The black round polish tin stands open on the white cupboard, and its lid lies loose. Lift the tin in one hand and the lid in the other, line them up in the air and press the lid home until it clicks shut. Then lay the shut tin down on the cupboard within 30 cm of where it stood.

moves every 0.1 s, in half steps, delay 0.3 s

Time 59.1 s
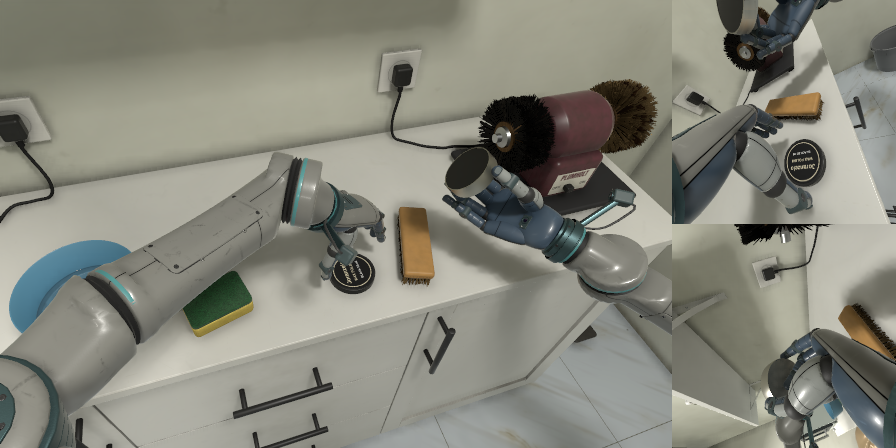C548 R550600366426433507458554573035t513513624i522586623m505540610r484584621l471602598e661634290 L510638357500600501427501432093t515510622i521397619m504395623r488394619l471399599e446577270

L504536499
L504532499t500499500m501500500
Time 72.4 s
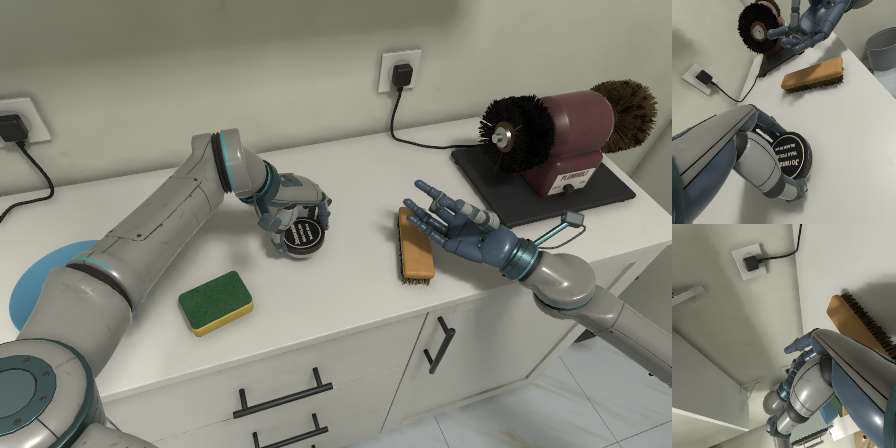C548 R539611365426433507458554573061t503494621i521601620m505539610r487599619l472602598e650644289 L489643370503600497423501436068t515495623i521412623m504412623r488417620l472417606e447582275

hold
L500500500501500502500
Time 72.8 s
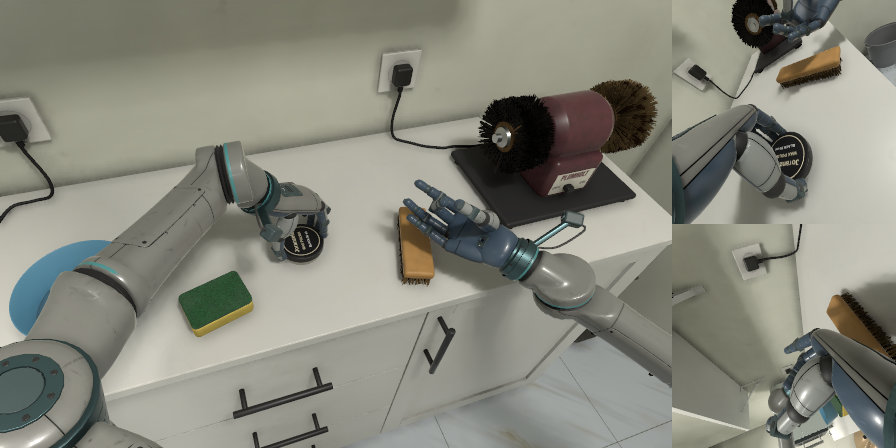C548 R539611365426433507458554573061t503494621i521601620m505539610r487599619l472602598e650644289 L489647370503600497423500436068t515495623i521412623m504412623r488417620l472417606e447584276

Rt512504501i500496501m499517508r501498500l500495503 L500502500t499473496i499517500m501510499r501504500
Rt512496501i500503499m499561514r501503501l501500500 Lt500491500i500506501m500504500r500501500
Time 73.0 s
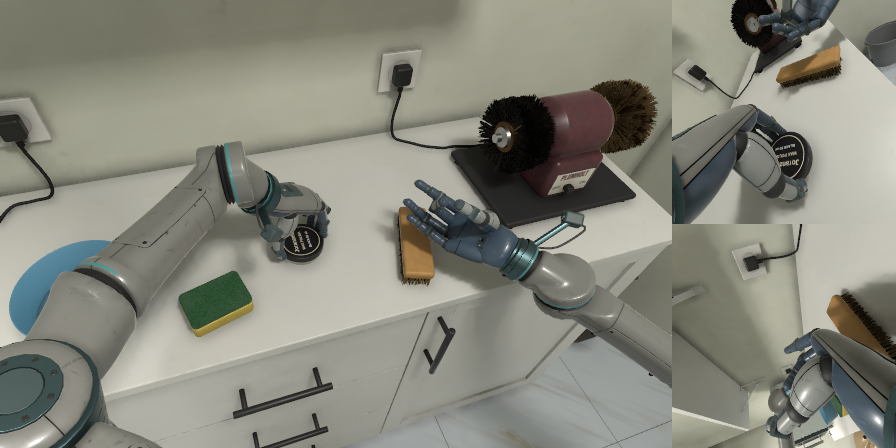C548 R539611365426433507458554573061t503494621i521601620m505539610r487599619l472602598e650644289 L489647370502600498423500436068t516496623i521412623m504412623r488417620l472417606e447584276

Rm499560511l500501499 Lt500501500i500499500m500499500r500499500l500499500
Rm500541503 Lt500503500i500497500m500497500r500497500l500497499
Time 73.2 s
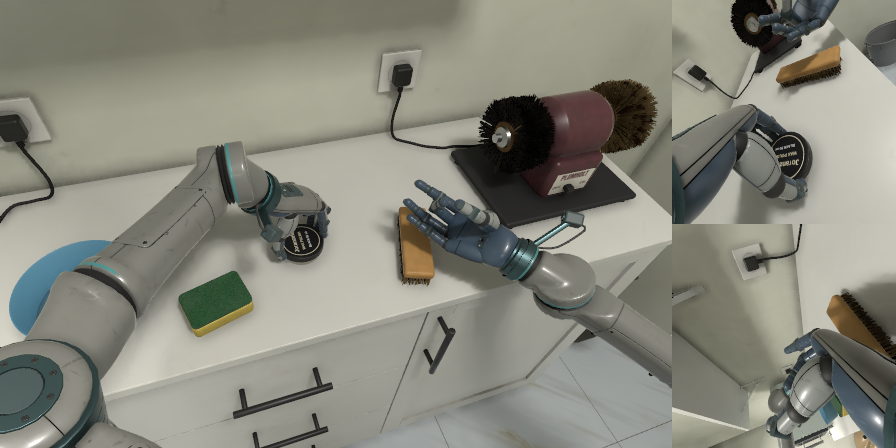C548 R539611365426433507458554573061t503494621i521601620m505540610r487599619l472602598e650644289 L489647370502600498423500436068t516496623i521412623m504412623r488417620l472417606e447584276

Rm500516498r500504499 Lt500504499i500496499m500495500r500495500l500495498
Lt500515498i500486496m500484500r500480499l500485494
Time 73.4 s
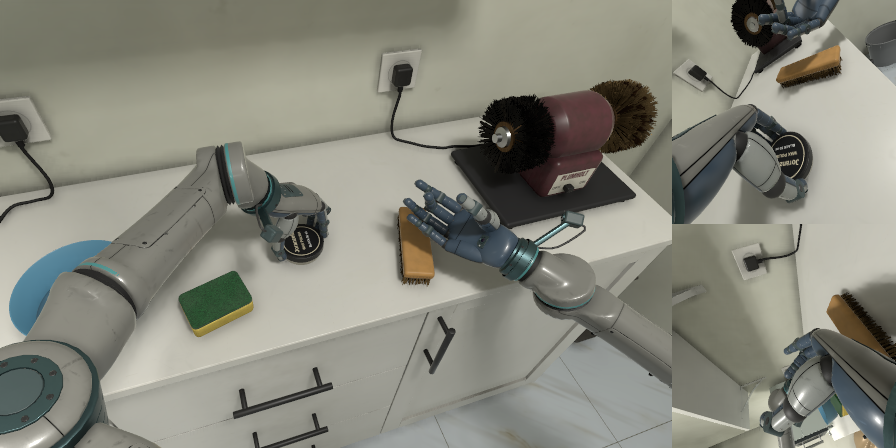C548 R539611365426433507458554573081t513494622i521601620m504577624r488601620l472600599e650644289 L489647370502600498423500436070t516496623i521411623m504411623r487416620l472417606e447584276

Li500486496m500486500r500480500
Lt499508499i500491497r500486499
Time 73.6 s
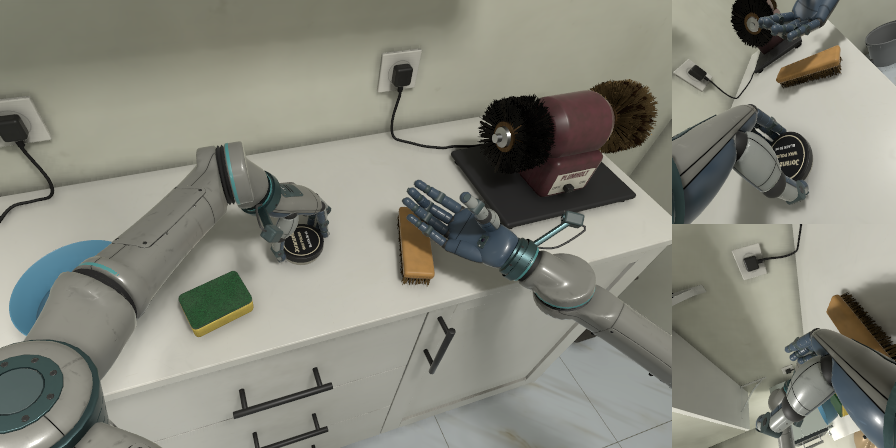C548 R539611365426433507458554573093t515491622i521603619m504601624r488602620l472602598e650644289 L489647370502600498423500436074t516498623i521409622m504409623r487415620l473415606e447584276

Ll499495497
Lt500499501
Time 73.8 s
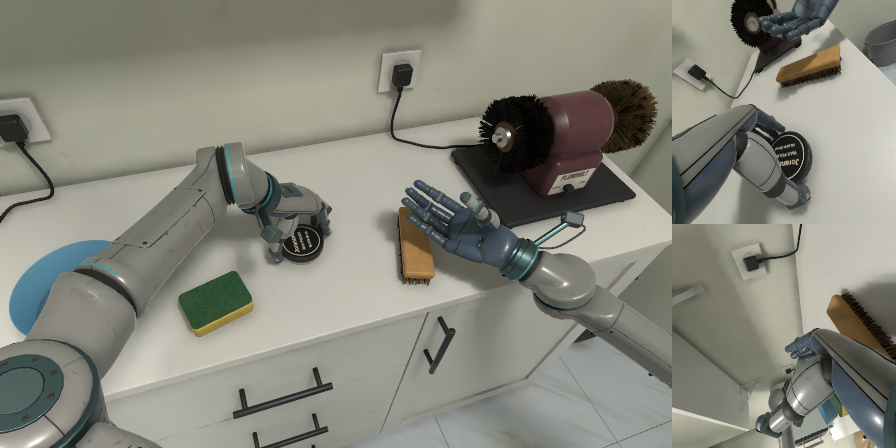C548 R539611365426433507458554573093t515491622i521604619m504604623r488605619l472602598e650644289 L489647370502600497423500436091t516507622i521401621m503400623r487403620l473406602e447584276

L500496500t500499501
L500484500
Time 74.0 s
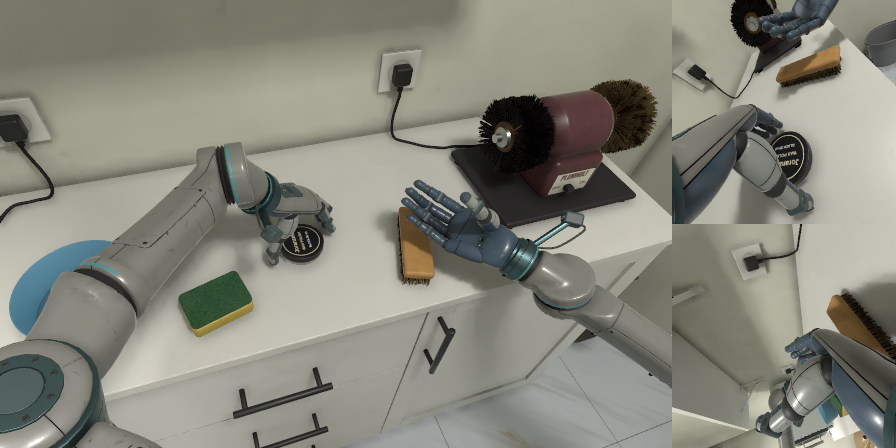C548 R539611365426433507458554573093t515491622i521604619m504605623r488605619l472602598e650644289 L489647370502600497423500436093t515512621i521396619m504395623r487395619l472401600e447584276

L498466501t500499500
L498442501
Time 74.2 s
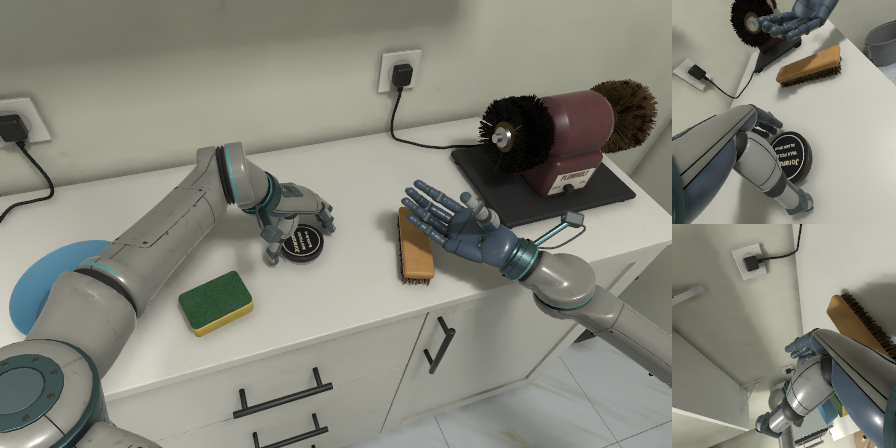C548 R539611365426433507458554573093t515491622i521604619m504605623r488605619l472602598e650644289 L489647370502600497423500436093t515511622i521396619m504395623r487394619l472399599e447584276

L500422500
L500416500
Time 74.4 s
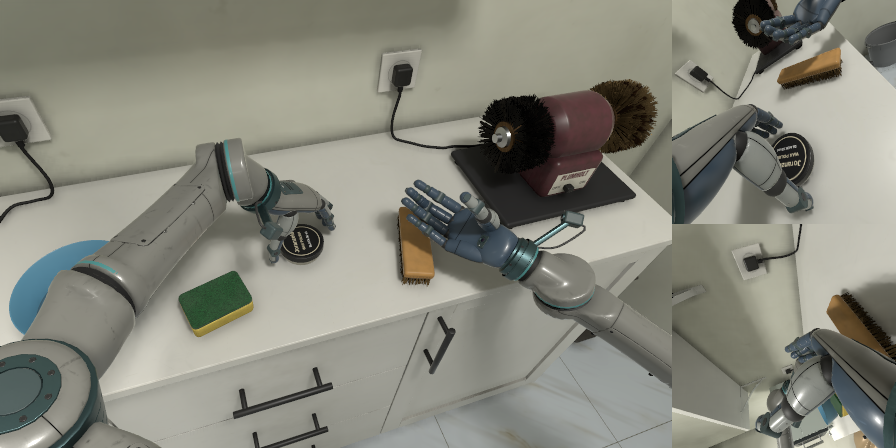C548 R539611365426433507458554573093t515491622i521604619m504605623r488605619l472602598e650644289 L489644370502600497423500436093t515511622i521396619m504395623r487394619l472399599e447583275

L499418503
L499436503
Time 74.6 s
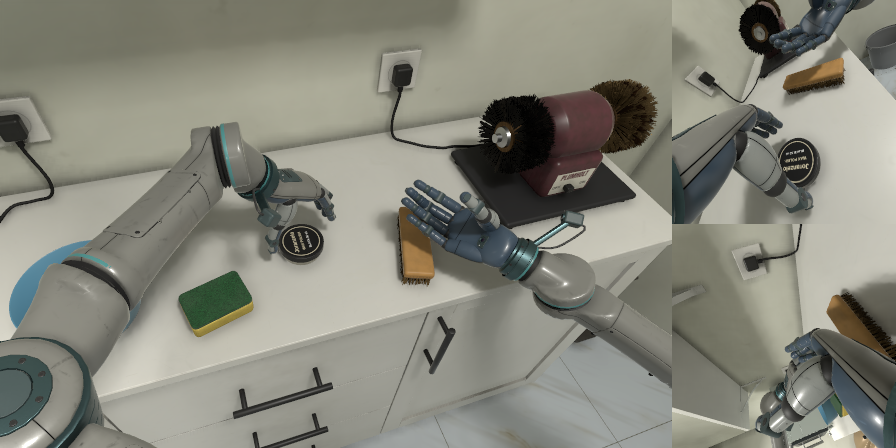C548 R539611365426433507458554573093t515491622i521604619m504605623r488605619l472602598e650644289 L489637370502600498423500436093t515510622i521396619m504395623r487394619l472399599e447581275

L500454500
L500476500
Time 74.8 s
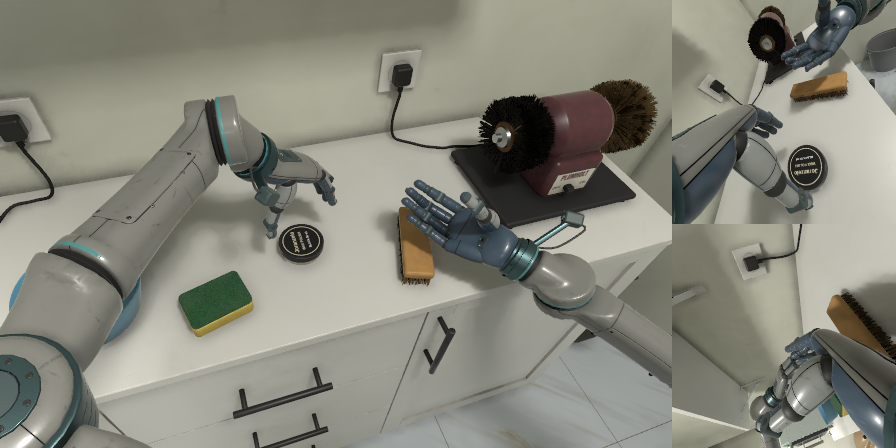C548 R539611365426433507458554573093t515491622i521604619m504605623r488605619l472602598e650644289 L489628370502600498423500436093t515510622i521396619m504394623r487394619l472399599e447578274

hold
hold
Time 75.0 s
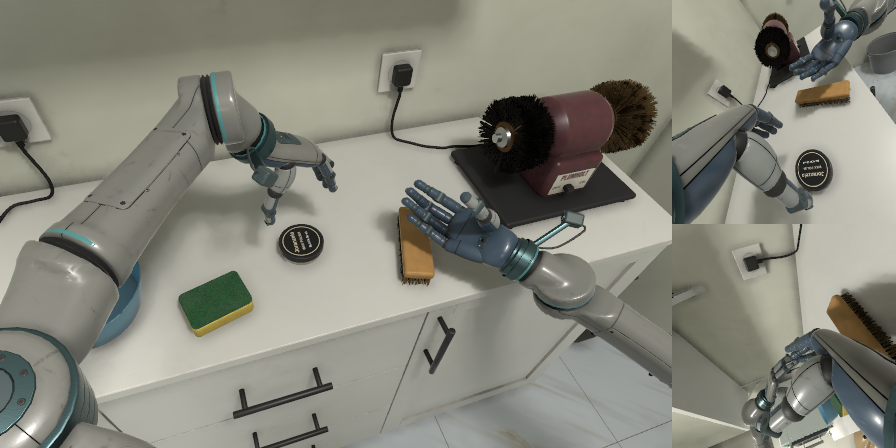C548 R539611365426433507458554573093t515491622i521604619m504605623r488605619l472602598e650644289 L489621370502600498423500436093t515510622i521396619m504394623r487394619l472399599e448576274

L500500500
hold
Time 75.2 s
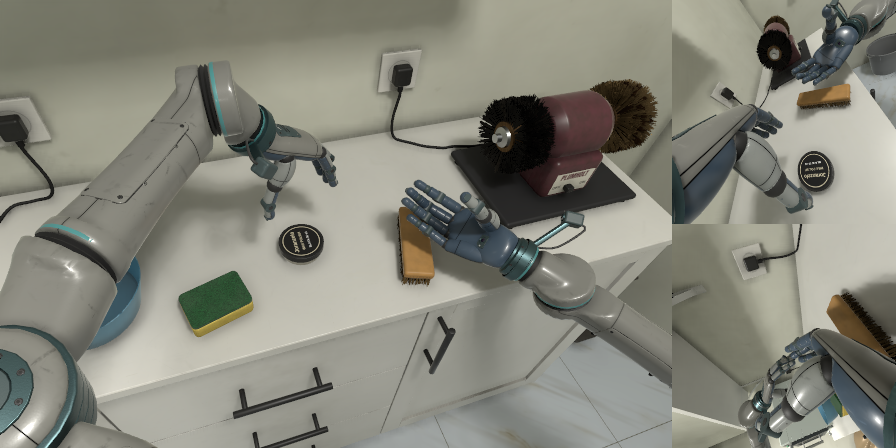C548 R539611365426433507458554573093t515491622i521604619m504605623r488605619l472602598e650644289 L489619370502600498423500436093t515510622i521396619m504394623r487394619l472399599e448575274

hold
hold
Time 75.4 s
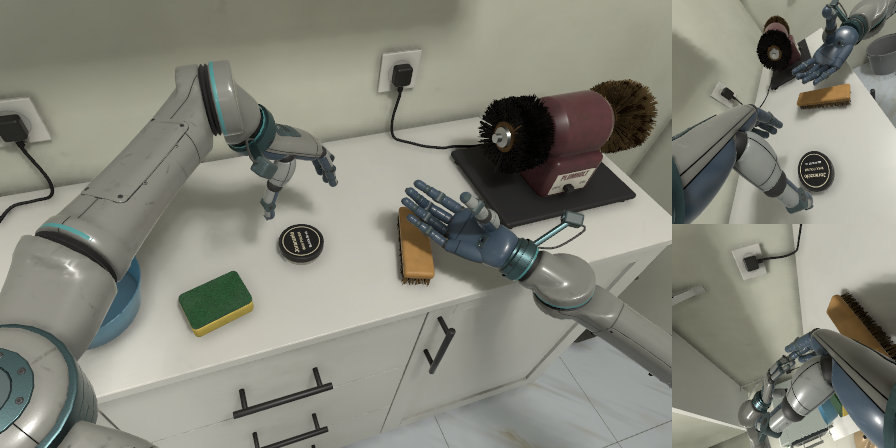C548 R539611365426433507458554573093t515491622i521604619m504605623r488605619l472602598e650644289 L489619370502600497423500436093t515510622i521396619m504394623r487394619l472399599e448575274

hold
hold
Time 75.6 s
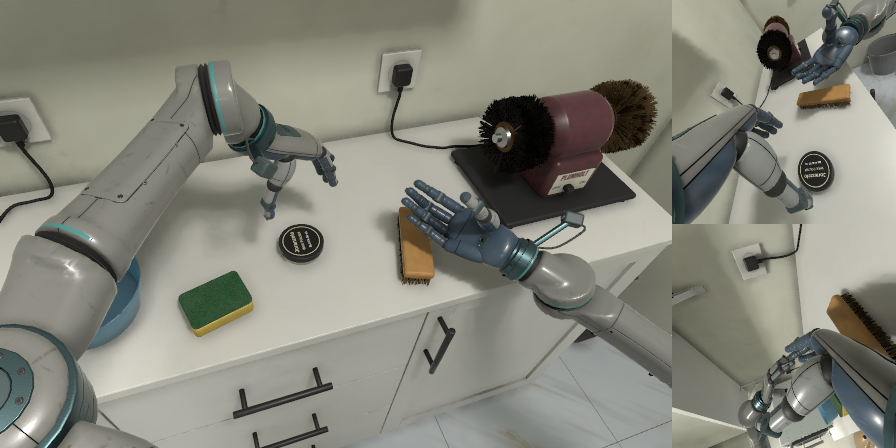C548 R539611365426433507458554573093t515491622i521604619m504605623r488605619l472602598e650644289 L489619370502600497423500436093t515510622i521396619m504394623r487394619l472399599e448575274

hold
hold
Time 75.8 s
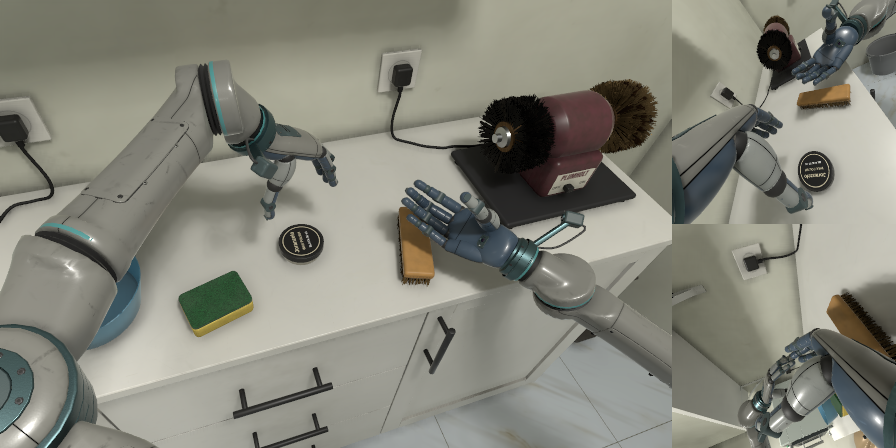C548 R539611365426433507458554573093t515491622i521604619m504605623r488605619l472602598e650644289 L489619370502600497423500436093t515510622i521396619m504394623r487394619l472399599e448575274

hold
hold
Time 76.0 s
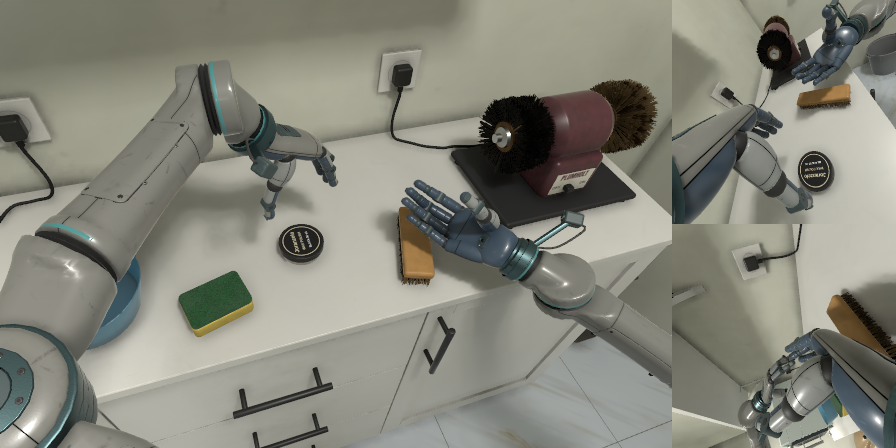C548 R539611365426433507458554573093t515491622i521604619m504605623r488605619l472602598e650644289 L489619370502600497423500436093t515510622i521396619m504394623r487394619l472399599e448575274

done
